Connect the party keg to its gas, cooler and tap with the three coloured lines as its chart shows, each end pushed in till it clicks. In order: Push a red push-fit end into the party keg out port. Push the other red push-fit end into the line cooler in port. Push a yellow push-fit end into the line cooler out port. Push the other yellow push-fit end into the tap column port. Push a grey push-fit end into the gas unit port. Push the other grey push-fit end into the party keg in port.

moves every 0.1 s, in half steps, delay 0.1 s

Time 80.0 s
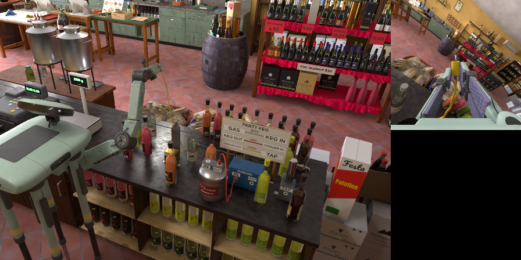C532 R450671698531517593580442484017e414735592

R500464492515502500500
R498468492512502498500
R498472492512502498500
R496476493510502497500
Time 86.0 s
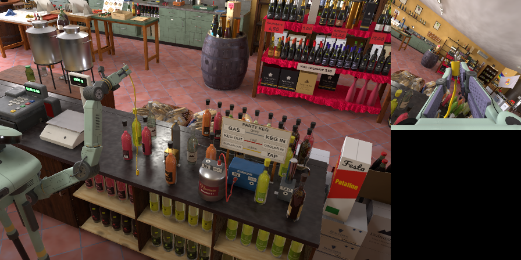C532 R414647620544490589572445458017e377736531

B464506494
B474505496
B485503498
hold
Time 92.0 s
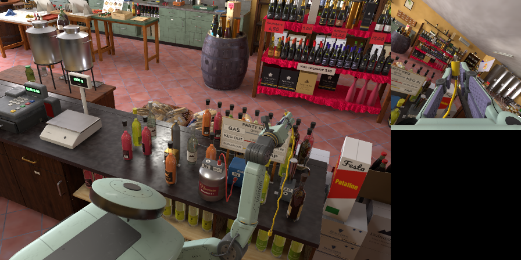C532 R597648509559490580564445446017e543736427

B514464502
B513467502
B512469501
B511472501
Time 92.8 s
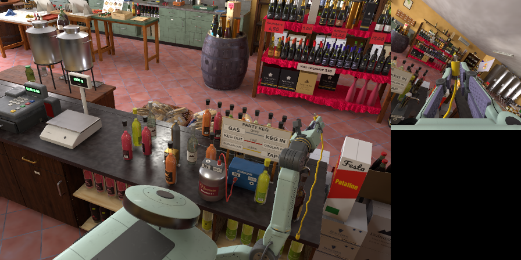C532 R623648502559490580564445447017e570736420

B504488501
B503492501
B502496500
B504498500
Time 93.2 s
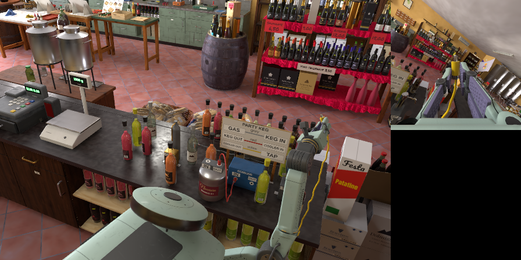C532 R628648501558490581564445447017e575736419

B512496502
B525492504
B540488506
B551486508
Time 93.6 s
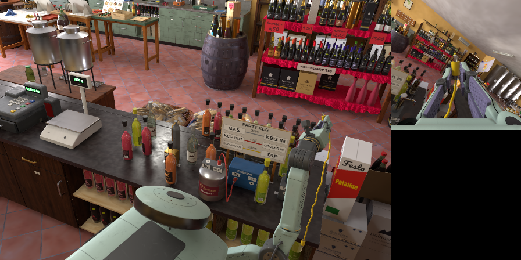C532 R630647504558490581564445447017e579736422

B557484509
B560483510
B557484509
B550486508
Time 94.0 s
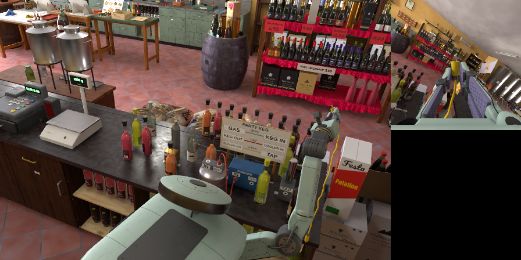C532 R648647523556490582566445449017e597736439

B539489506
B526492504
B513496502
hold
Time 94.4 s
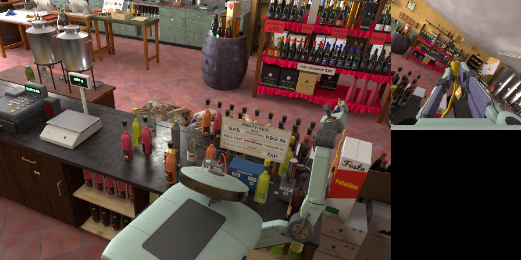C532 R660648538554490583567445450017e612736453

hold
hold
hold
hold
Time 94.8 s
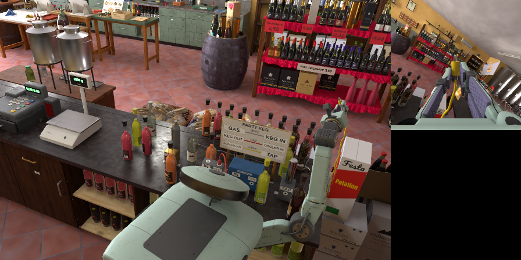C532 R660647538554490583567445450017e612736453

hold
hold
hold
hold
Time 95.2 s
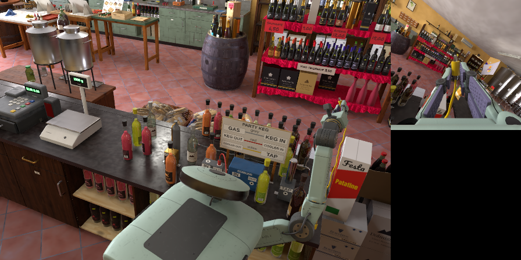C532 R660647538554490583567445450017e612736453

hold
hold
hold
hold
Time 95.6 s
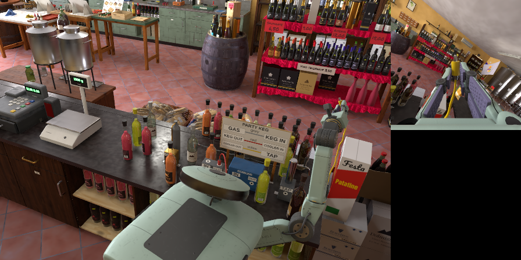C532 R660647538554490583567445450017e612736453

hold
hold
hold
hold
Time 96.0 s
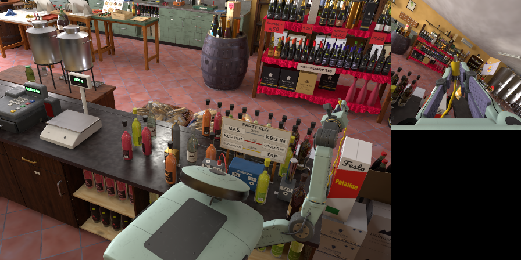C532 R660647538554490583567445450017e612736453

hold
hold
hold
hold
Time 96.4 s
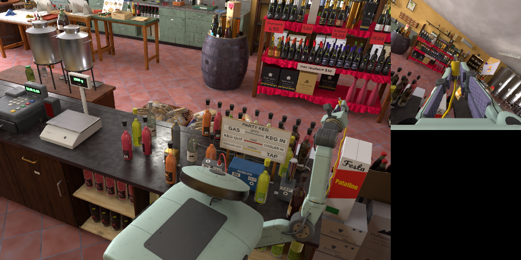C532 R660647538554490583567445450017e612736453

hold
hold
hold
hold
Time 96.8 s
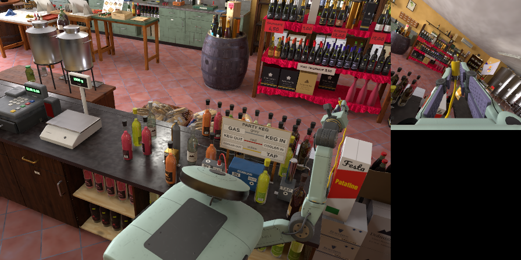C532 R660647538554490583567445450017e612736453

hold
hold
hold
hold
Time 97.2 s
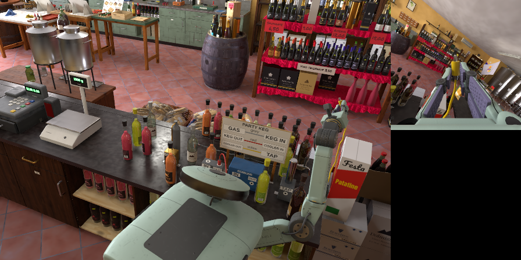C532 R660647538554490583567445450017e612736453

hold
hold
hold
hold
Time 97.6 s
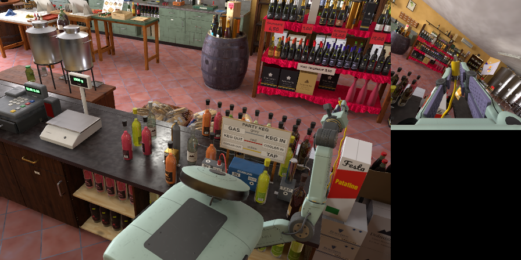C532 R660647538554490583567445450017e612736453

hold
hold
hold
hold
